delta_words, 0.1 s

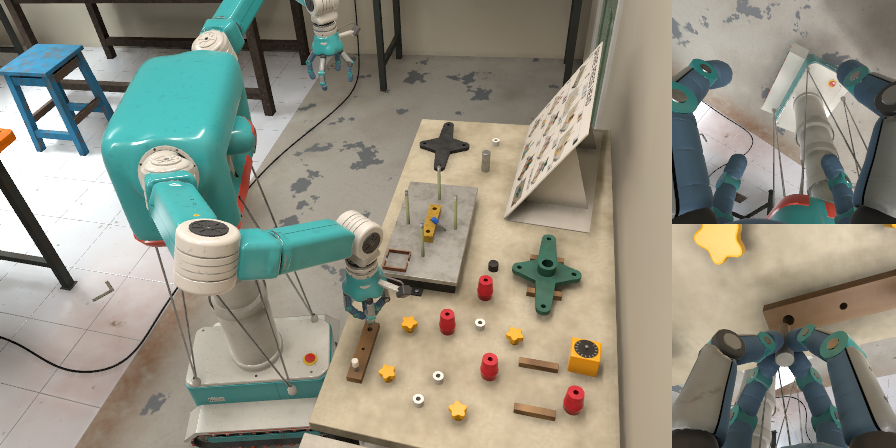R -51 922 775, 0 100 -1, -98 -1 -20, 8, tips 0 -10 122, 10 0 123, 0 11 123, -10 0 123. L -110 770 1495, -1 100 0, 94 1 -33, 95, tips 0 54 123, 54 0 123, 0 -54 123, -54 0 123. Base. Camera 983, -8 66 75, 99 13 0

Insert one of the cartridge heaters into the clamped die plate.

R right 4 up 30 away 29 ccw 1 close 8t500510494i484500490m500484491r516500490 L right 0 open 1t500500500i500500500m500500500r500500500 B500500500
